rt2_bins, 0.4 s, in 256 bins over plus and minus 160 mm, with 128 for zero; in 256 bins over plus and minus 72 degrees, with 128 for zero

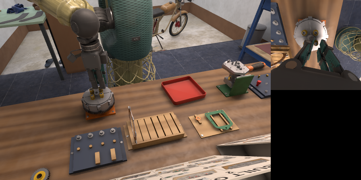R 709 -305 118, -1 1 -100, -95 32 1, 20. Base. Camera 1266 -307 529, -73 19 -65, 29 96 -4

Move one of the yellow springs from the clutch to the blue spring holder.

0 128 128 118 128 128 128 209 128 128 128
